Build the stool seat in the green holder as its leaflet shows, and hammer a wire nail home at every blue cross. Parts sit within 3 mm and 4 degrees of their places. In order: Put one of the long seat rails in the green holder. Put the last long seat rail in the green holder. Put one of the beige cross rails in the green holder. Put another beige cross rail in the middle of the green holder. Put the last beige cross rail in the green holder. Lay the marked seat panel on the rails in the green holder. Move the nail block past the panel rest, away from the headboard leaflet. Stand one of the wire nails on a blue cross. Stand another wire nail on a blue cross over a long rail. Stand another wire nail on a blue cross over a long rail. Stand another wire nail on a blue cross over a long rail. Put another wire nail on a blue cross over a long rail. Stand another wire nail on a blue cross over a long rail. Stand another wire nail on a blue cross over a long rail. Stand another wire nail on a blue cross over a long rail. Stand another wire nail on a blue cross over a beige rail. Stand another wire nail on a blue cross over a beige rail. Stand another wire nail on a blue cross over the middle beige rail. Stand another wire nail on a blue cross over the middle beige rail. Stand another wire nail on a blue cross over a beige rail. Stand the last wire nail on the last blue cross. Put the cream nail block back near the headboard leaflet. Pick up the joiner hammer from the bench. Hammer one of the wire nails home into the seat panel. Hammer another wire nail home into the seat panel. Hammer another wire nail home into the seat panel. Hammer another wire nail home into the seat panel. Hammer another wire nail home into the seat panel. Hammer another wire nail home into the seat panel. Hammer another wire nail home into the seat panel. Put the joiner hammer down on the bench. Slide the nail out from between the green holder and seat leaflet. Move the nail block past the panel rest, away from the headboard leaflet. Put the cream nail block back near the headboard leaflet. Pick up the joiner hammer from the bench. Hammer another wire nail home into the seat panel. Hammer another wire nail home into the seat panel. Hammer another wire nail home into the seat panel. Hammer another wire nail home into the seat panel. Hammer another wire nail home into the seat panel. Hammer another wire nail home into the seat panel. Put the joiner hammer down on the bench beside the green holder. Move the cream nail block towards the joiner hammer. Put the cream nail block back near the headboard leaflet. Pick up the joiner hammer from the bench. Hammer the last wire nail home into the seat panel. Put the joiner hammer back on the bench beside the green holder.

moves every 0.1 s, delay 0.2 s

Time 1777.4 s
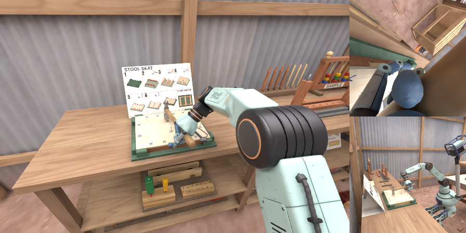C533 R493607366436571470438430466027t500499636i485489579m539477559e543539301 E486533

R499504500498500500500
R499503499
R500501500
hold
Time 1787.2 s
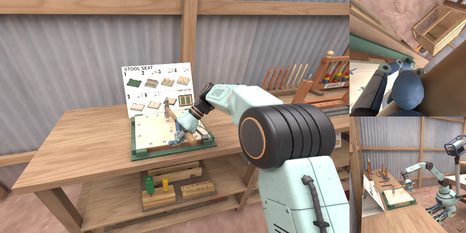C533 R494598366437573473439432459027t500499636i484490578m539478559e543537300 E486533

R499512502496501500500
R511420502522492500500
R501481499499498500500
R491583494470508498500
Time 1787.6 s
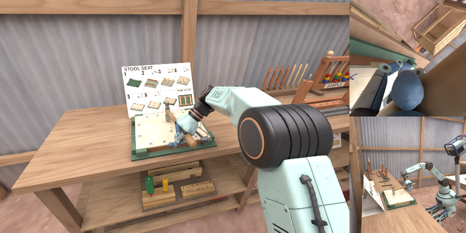C533 R493606365437572470437430466027t500499636i484489579m539477558e543538300 E486533

R493558501480505499500
R504465505509497501500m443528457
R505454502506495500500
R503479503
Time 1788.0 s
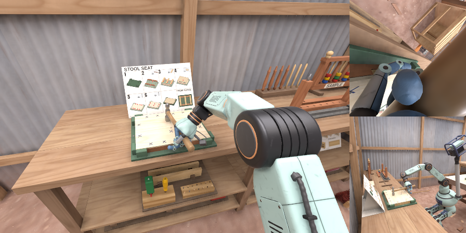C533 R493609365436571469437429468027t500499636i485489578m539477558e543541303 E486533

R500502501498500500500
R499504500498501500500
R500501499
hold
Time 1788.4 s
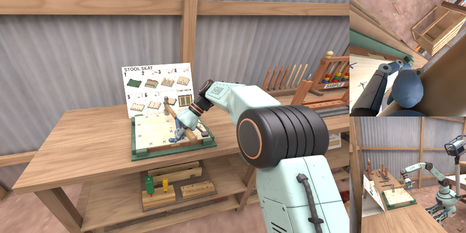C533 R493602366437571468438430465027t500499636i485490578m539477559e543539301 E486533

hold
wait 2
R500499500
hold
hold
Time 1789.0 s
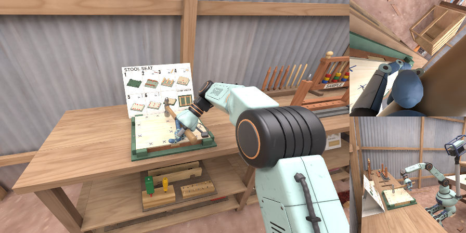C533 R493602366437571467438429467027t500499636i485490578m539477559e543540302 E486533

hold
R506497497502497500500
R514496493502493501500
R521497489502490501500
R526497486502487500500
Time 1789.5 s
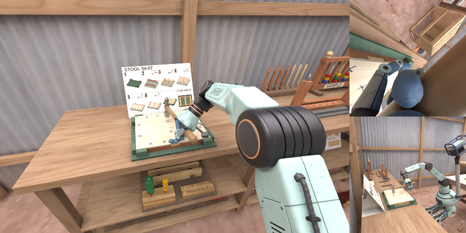C533 R494602365438571466438429466027t500499636i485490578m539477559e543540302 E486533

R530496484502485500500
R531497483502484501500
R530497483501485501500
R526497485501486501500
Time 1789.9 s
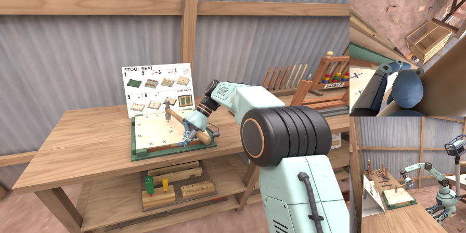C533 R505601359444570455446429456027t500499636i484490578m539477559e546540302 E486533

R519498489502489500500
R513499493502493500500
R507499496502496501500
R503500499502498501500
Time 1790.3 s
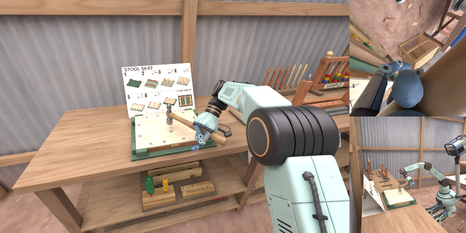C533 R516600353454569445456428447027t500499636i484490578m539477559e548539302 E486533

hold
hold
R500498500502500501500
hold
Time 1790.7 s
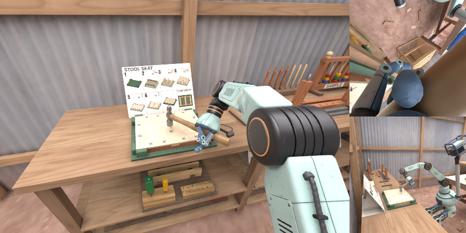C533 R518601352456569443458428445027t500500636i484490578m539477559e548540302 E486533

hold
R497451496519498512500
R494422492530497519500
R495496491508503506500i528524442m443527459
R496593499477509490500
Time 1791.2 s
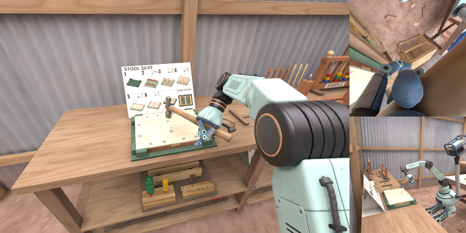C533 R517587351449572452466433434027t500499636i484489578m539477559e549535297 E486533

R498546505488504496500
R502426501523494511500
R503442495518496507500
R499562498483505491500
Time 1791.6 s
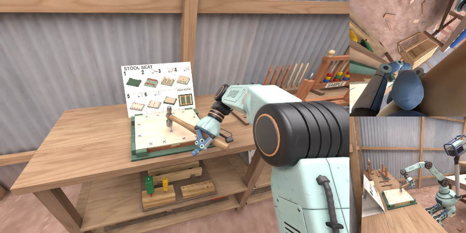C533 R516597349447569450463429440027t500499636i485489578m539477558e549535297 E486533

R497571506480506491500
R501457502513496507500
R504423495524494511500
R500522496496502497500
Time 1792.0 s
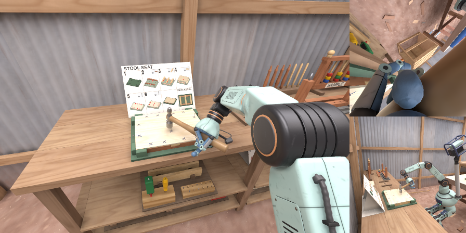C533 R516601349449568448460427444027t500499636i485489579m539477558e549536298 E486533

R497584504477507489500i529524442
R499498504502499501500
R504415498527493512500
R501485495506499502500
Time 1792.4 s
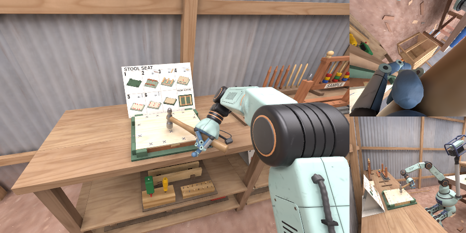C533 R516604349449567446459426446027t500499636i485489578m539477558e549537298 E486533

R497586501477507489500
R498536505490502497500i529523442
R503420500524493512500
R502452495514497505500
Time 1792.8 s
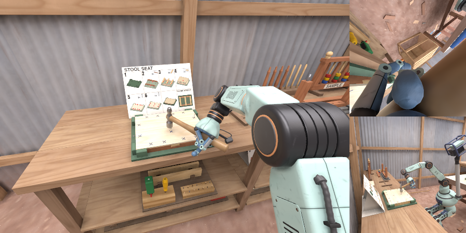C533 R515606349449567446459426447027t500499636i484489578m539477559e549536298 E486533

R498570498481506489500
R498564505482505492500m443528459
R502447502516495509500
R503431495520494509500
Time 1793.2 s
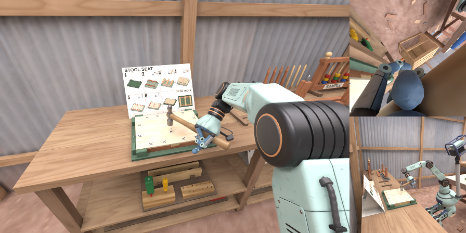C533 R516606349450567446459426447027t500499636i484489578m539477559e549535297 E486533

R499536496490503494500
R497582503477507489500
R500485503505498503500
R504418498525493511500i529523442
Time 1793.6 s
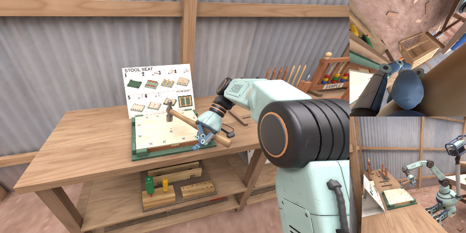C533 R516603349449568447459427445027t500499636i484489579m539478558e549533296 E486533

R500499496501500499500
R497588501475508488500
R499522504494502498500m444528459
R504415501526493512500
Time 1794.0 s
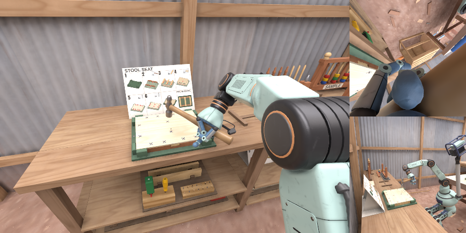C533 R516599350449570450461429441027t500499636i484489579m539478558e549531295 E486533

R501464495509497503500
R497579498476506488500
R497554504484504493500
R503432502520494510500
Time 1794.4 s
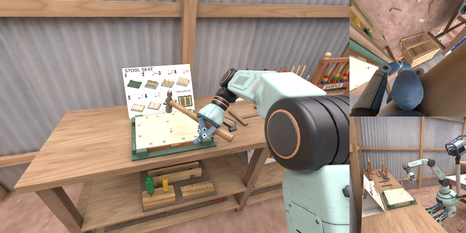C532 R516588351447572456466434433027t500500636i484489579m538478558e549530294 E486533

R503439495517495507500
R499549497486504492500
R497577503478506490500
R500470503509497505500
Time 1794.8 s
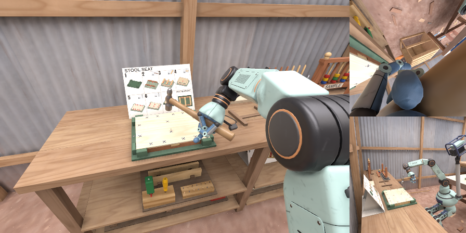C532 R516591351447572454464433435027t500499636i484489578m538478559e549529294 E486533

R504421497523494510500
R500509496498501498500
R497587501476507488500m444527459
R499510504497500500500
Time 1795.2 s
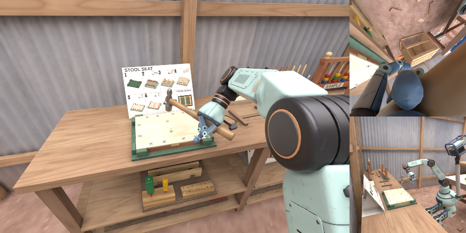C532 R516587351447572456466434433027t500499636i484489578m538478559e549530294 E486533

R504415500525493512500
R501476496507498502500
R497583498477507488500
R497544504487503495500
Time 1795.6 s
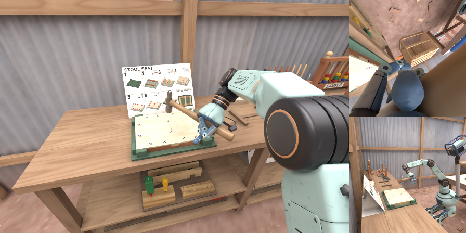C533 R516586351446572456467435432027t500500636i484489578m538478558e549530294 E486533

R502423503523493512500
R502446496514496506500m443527460
R499559496482505490500
R498570503479505490500
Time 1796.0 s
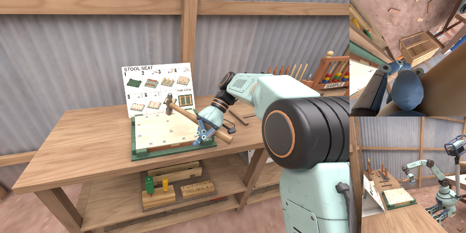C533 R516586351446572457468434432027t500499636i484489578m539478559e549531295 E486533

R501457503512496507500
R503426496520494509500
R500522496494502495500
R497593502474508487500
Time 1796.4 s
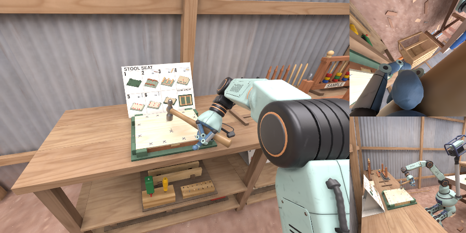C533 R516590350446571454466432435027t500499636i484489578m539478559e549533296 E486533

R498537505489503496500
R503466502510498505500
R501474501504498502500
R500501502497500498500
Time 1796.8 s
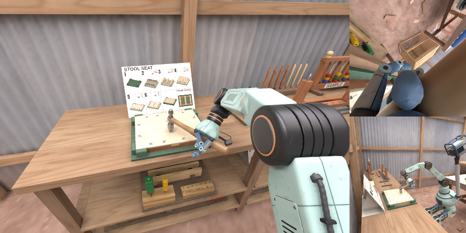C533 R516604350448568448459427445027t500499636i484489578m539478559e549537301 E486533

R499511501496501498500
R500506499499500499500
R501502499501500500500
hold
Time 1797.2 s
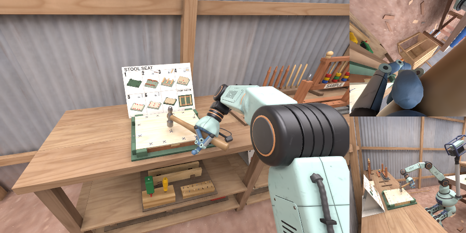C533 R516603351449567446458426447027t500499636i484489578m539478559e549537300 E486533

R500499501503500502500
R500498500
hold
hold
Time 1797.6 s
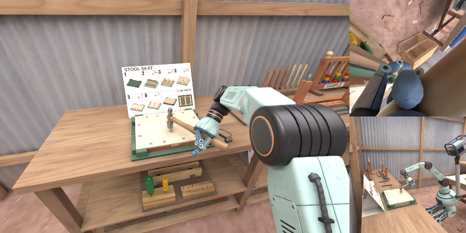C533 R516604351449567446459426447027t500499636i484489579m539478559e549538301 E486533

hold
R502460503519496507500
R503437503529494511500
R500508496505500500500
R496596494475507487500
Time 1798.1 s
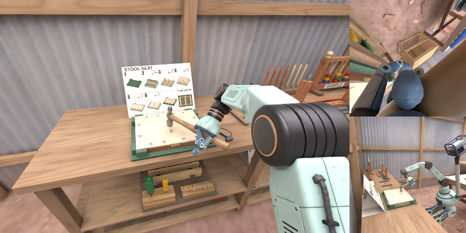C533 R516602350449568447460427445027t500499636i484489579m539478559e549534297 E486533

R497545501488503495500
R503425506523494512500
R502449499512496505500
R498560494481505490500
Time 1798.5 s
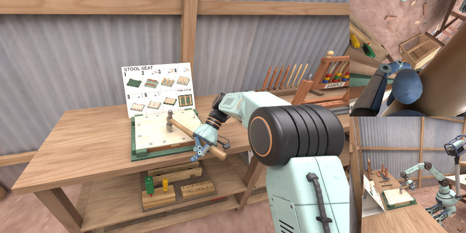C533 R516608350449570450460429442027t500499636i484489578m539477558e549536297 E486533

R496569499479505490500
R501456505513496507500
R504428500519494508500
R500523495492501495500
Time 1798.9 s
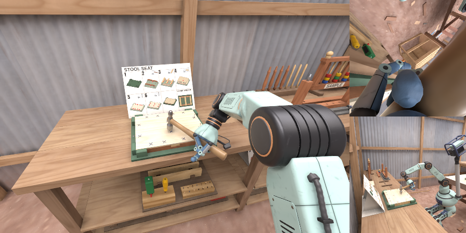C533 R515610350449569449458428444027t500499636i484489578m539477558e549537298 E486533

R496584496475506488500
R499498503501500501500
R505417503524494511500
R500487498501498500500
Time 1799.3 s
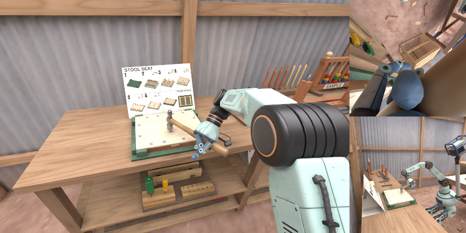C533 R515611350450569447458427446027t500499636i484490577m539477560e548538300 E486533

R496586495474506487500
R498533501489502496500
R504419506524494512500
R501457499509497503500
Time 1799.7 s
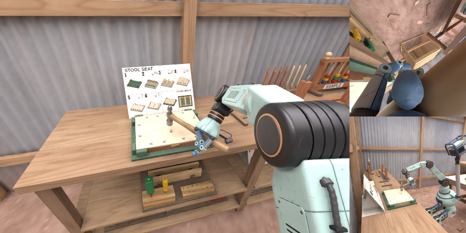C533 R515610350450569447458428445027t500499636i484489577m539477559e548538301 E486533

R497569493478505488500
R497561499481504492500
R502443506517495509500
R503434500516495507500
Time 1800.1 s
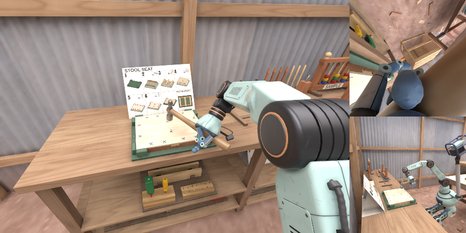C533 R516608350450570449458429443027t500499636i484489578m539477558e548537300 E486533

R499537495488503493500
R496580497476506488500
R500485504504498503500
R505420502523494510500
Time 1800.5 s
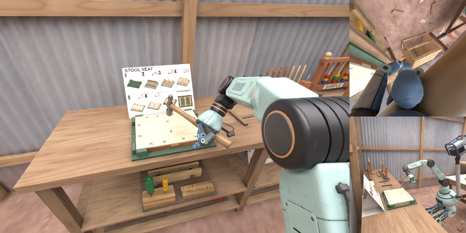C532 R516603351448571453461431439027t500500636i484489578m539477559e549534298 E486533

R500500497498500498500
R496585495474506487500
R498521502493501498500
R505416505525494512500
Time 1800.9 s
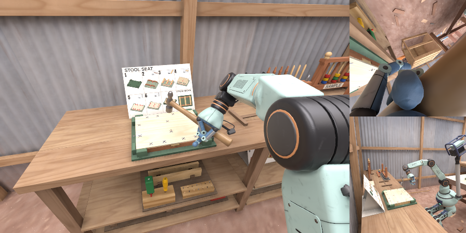C532 R516599352448572455463433436027t500499636i484489578m539477558e549533297 E486533

R501468498506497502500
R497577494476506487500
R497554500483504493500
R503432507519494510500
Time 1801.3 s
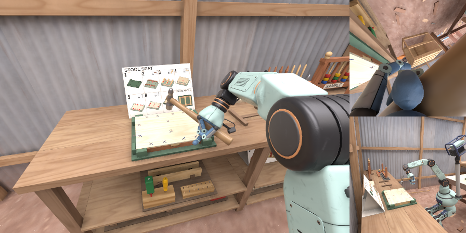C532 R516595352447573457465435433027t500500636i484489578m539477558e549531295 E486533

R502442500513495505500
R498548494484503491500
R496575497477505490500
R501470504509497505500
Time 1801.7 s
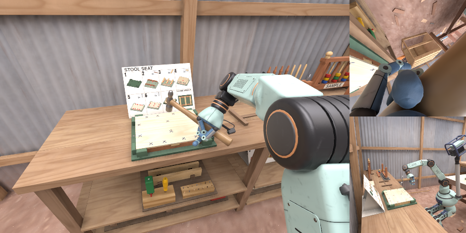C533 R516593352446573458466436431027t500499636i484489577m539477559e549530294 E486533

R504425501520495509500
R500510496495501496500
R497584495474506487500
R499508503497500500500
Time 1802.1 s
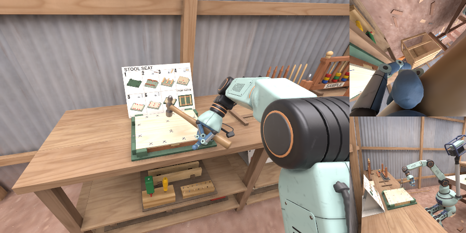C533 R516594352446573457466435432027t500500636i484489578m539478558e549530294 E486533

R505418505524494511500
R500477498503498501500
R496581493474506487500
R497543500486503494500
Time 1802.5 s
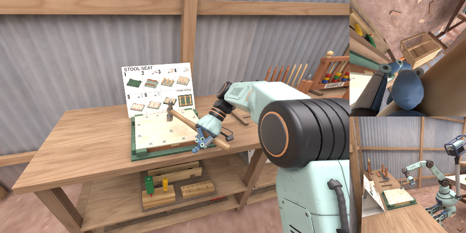C533 R516595352446573457466435432027t500499636i484489578m539478558e549531294 E486533

R503425507522494511500
R501450500510496504500
R498561494480504489500
R497569498478505490500
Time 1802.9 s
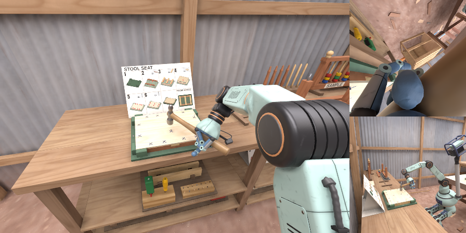C533 R516597351446572456465433434027t500499636i484489578m539477559e549531294 E486533

R502455505512496507500
R504430501517495507500
R499523496491502494500
R496589495473507487500
